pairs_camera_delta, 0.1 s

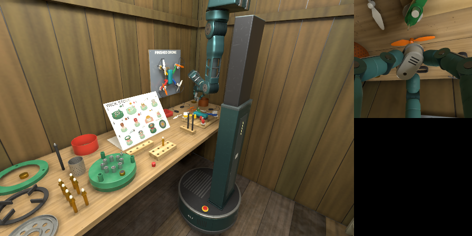R 183 -179 1442, -6 71 70, -100 -2 -7, 26, tips 0 -22 153, 18 10 152, -18 11 152. Base. Camera 1352, 1 -92 -40

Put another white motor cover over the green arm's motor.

position x=+9 y=+30 z=+13 rotation rx=-11.5 ry=-0.6 rz=-3.2 grip=-15 thumb thumb_x=+0 thumb_y=+10 thumb_z=-4 index index_x=-7 index_y=-7 index_z=-4 middle middle_x=+9 middle_y=-9 middle_z=-5 | base forward=+0 left=+0 turn_left=+0.0
